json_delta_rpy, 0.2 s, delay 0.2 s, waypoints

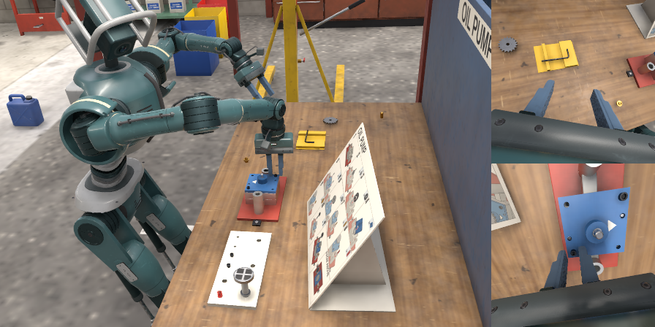R 484 -4 938, 0 0 -100, -100 -10 0, 20. L 409 347 1033, 58 -27 -77, -43 -91 0, 59. Base. Camera 680 -1291 1743, -19 84 -51, 98 17 -8

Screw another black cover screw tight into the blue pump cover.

{"right": {"position": {"x": -4.7, "y": -31.3, "z": 40.0}, "rotation": {"roll": -0.2, "pitch": 0.0, "yaw": 22.1}, "grip": 0.21}, "left": {"position": {"x": -0.3, "y": 0.5, "z": -0.8}, "rotation": {"roll": -0.2, "pitch": -0.3, "yaw": 0.4}}, "base": {"forward": 0.3, "left": 0.0, "turn_left": 0.0}}
